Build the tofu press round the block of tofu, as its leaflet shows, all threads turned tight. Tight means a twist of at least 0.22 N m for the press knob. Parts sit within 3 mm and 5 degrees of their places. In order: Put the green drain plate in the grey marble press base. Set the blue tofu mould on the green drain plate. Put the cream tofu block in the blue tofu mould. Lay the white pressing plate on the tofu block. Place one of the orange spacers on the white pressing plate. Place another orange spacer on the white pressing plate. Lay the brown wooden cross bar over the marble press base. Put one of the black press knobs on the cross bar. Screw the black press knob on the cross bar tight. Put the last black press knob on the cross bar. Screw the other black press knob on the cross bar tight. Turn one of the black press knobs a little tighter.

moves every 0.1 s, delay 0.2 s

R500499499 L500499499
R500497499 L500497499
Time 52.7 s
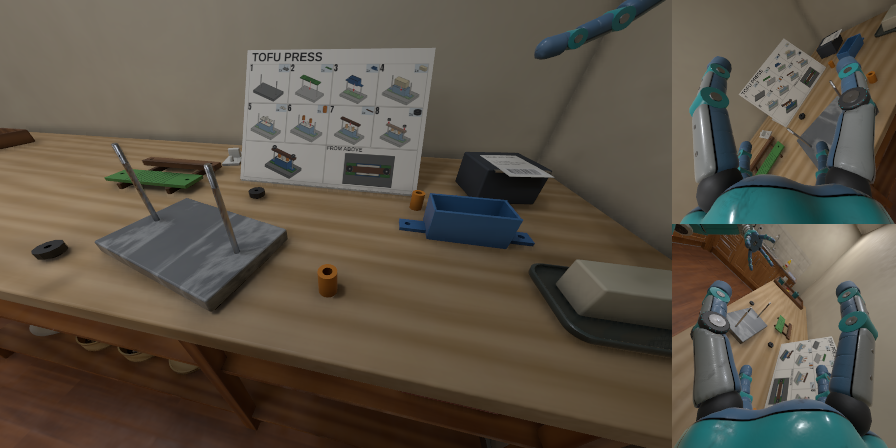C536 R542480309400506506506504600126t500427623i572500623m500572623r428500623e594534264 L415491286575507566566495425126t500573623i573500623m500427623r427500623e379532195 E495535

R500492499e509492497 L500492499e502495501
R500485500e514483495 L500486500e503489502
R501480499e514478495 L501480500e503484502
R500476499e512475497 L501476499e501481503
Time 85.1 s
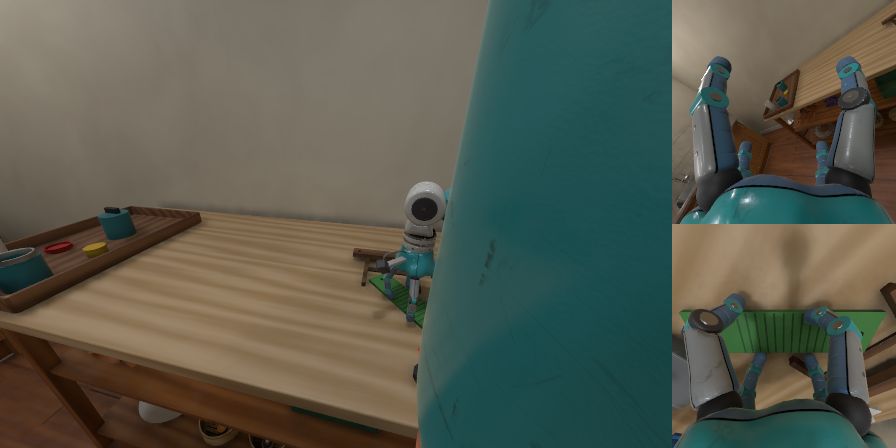C524 R538586346499600501526500597093t500442623i537500625m500549625r459500625e603522315 L402494190489507599599495512126t500573623i573500623m500427623r427500623e455539112 E440523

R501507500499500500500m500507498r489500500
hold
R502507499t500509500i511500500m500494500r493500499
Rt500515500i511500500m500489501r496500500
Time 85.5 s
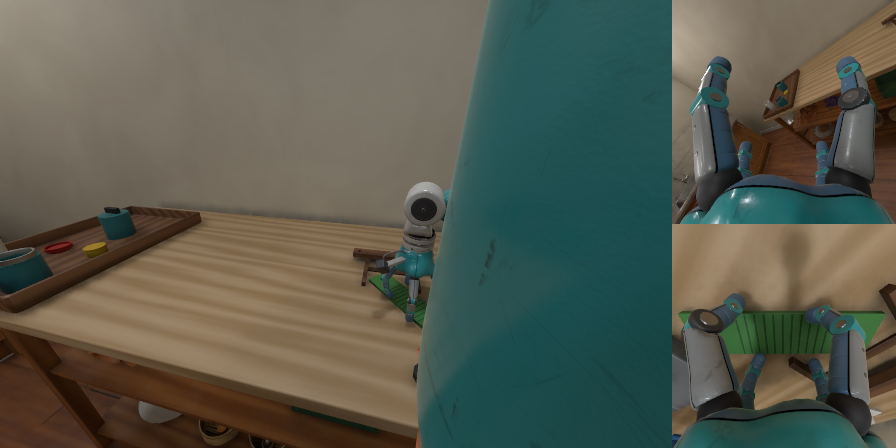C524 R538586346499600500526500597102t500442623i540500624m500557623r457500624e603522315 L402494190489507599599495512126t500573623i573500623m500427623r427500623e455539111 E440523

Ri510500500m500489500
Ri508500501m500492500
Ri505500501m500495499
Ri503500501
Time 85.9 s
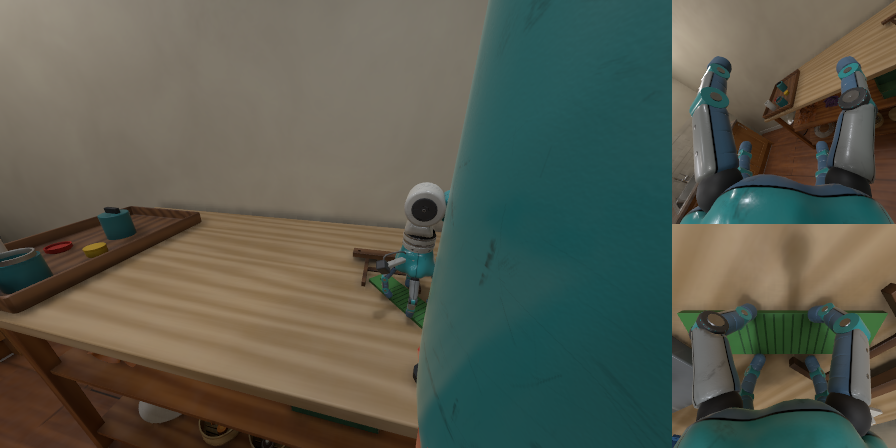C524 R538587345499600500526500597076t500456623i542500624m500546624r457500623e603522315 L402494190489507599599495512126t500573623i573500623m500427623r427500623e455539111 E440523

Rr497500501
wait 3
R502501500
R502497500e501501498
R501494500
R500493499
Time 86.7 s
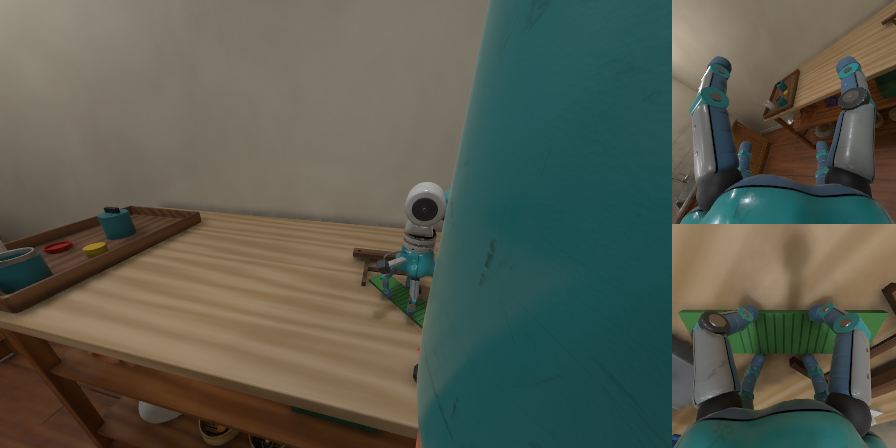C524 R538586345499600500526501597073t500457623i544500624m500543623r455500624e603521314 L402494190489507599599495512126t500573623i573500623m500427623r427500623e455539111 E440523

hold
hold
R500499501
hold
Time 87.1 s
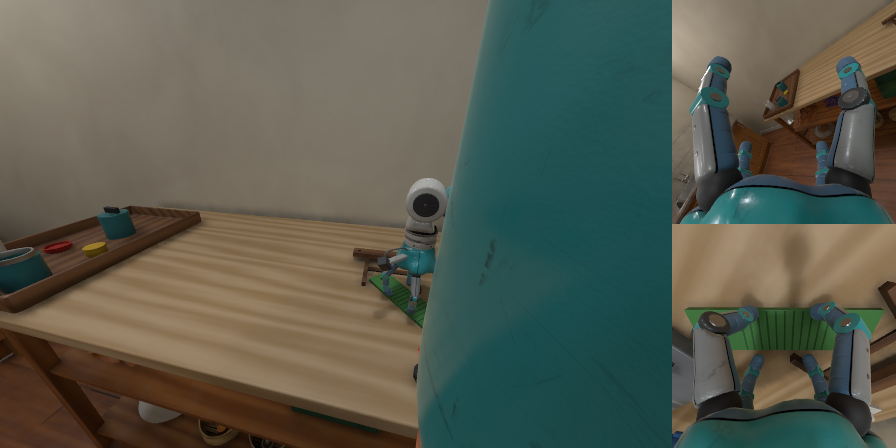C524 R538585345499600500526501597073t500457623i545500625m500543623r455500624e603521314 L402494190489507599599495512126t500573623i573500623m500427623r427500623e455538111 E440523

Rt500495500i504500499m500505500r497500499
Rt500487500i512500499m500514500r488500499
Rt500487500i512500499m500514500r488500499
hold
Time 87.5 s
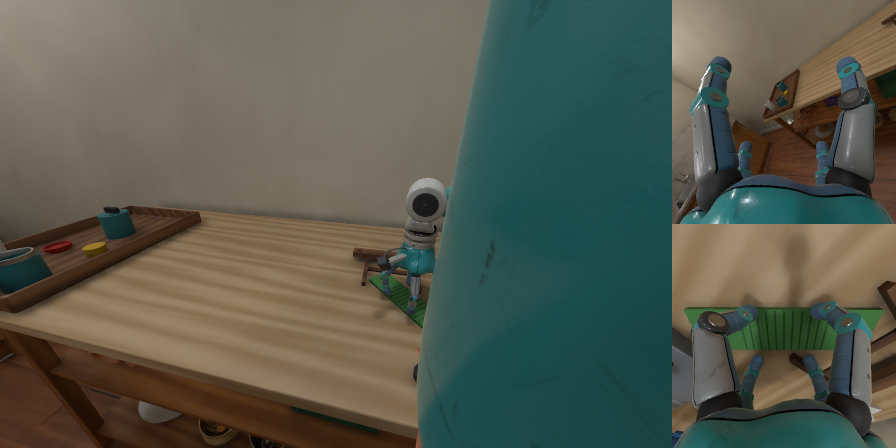C524 R538585345499600500526501597090t500448623i552500624m500551623r448500624e603521315 L402494190489507599599495512126t500573623i573500623m500427623r427500623e455538111 E440523

hold
hold
hold
hold
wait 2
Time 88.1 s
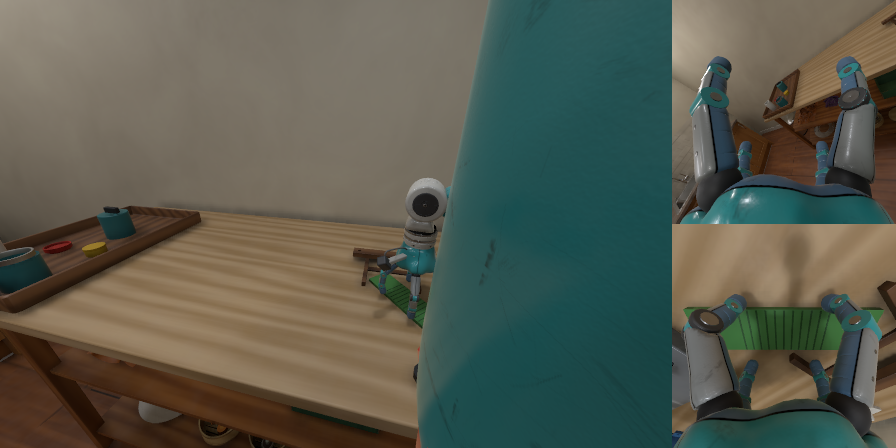C524 R538585345499600500526501597101t500443623i557500623m500558623r442500623e603521315 L402494190489507599599495512126t500573623i573500623m500427623r427500623e455539111 E440523

R500504500
R500508499
R500508499
R500506500
hold
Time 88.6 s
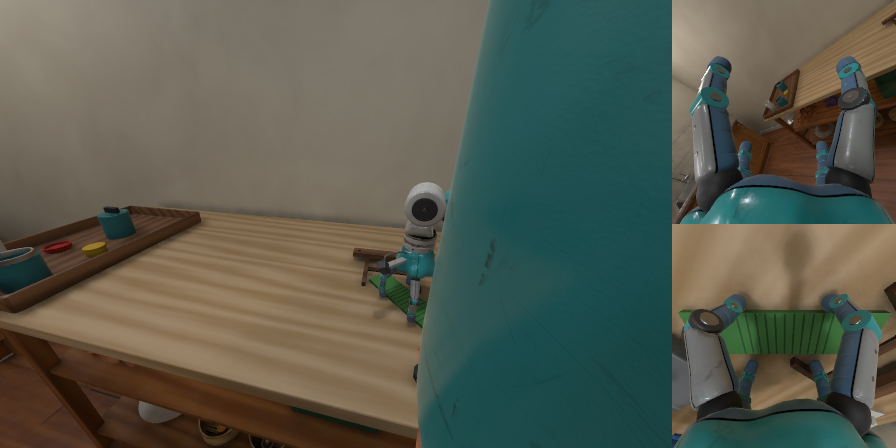C524 R538587345499600500526500597101t500443623i557500623m500558623r442500623e603522314 L402494190489507599599495512126t500573623i573500623m500427623r427500623e455538111 E440523

hold
R500499500
hold
Rt500507500i497500500m500495500r504500500
Rt500508500i496500500r505500500
Rt500506500i496500500m500495500r505500500
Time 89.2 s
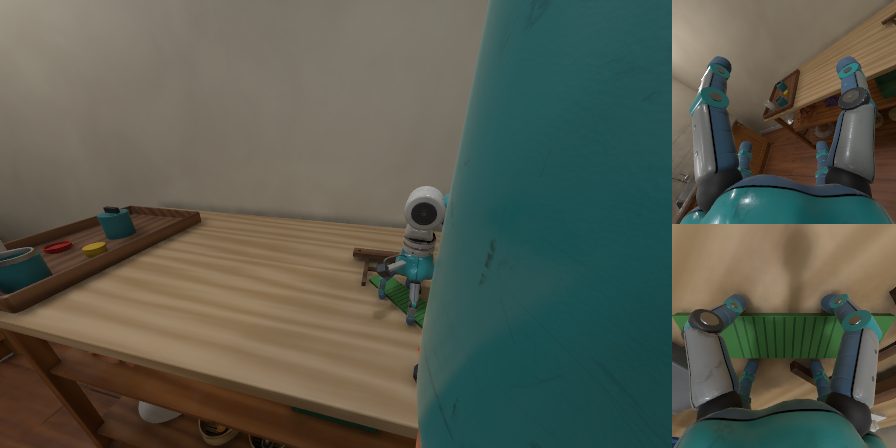C524 R538588345499600500526500597099t500444623i557500623m500557623r443500623e602522314 L402494190489507599599495512126t500573623i573500623m500427623r427500623e455539111 E440523

Rt500501500i496500500m500495500r505500500
Ri496500500m500495500r505500500
Ri496500500m500495500r505500500
Rt500502500i495500500m500495500r505500500
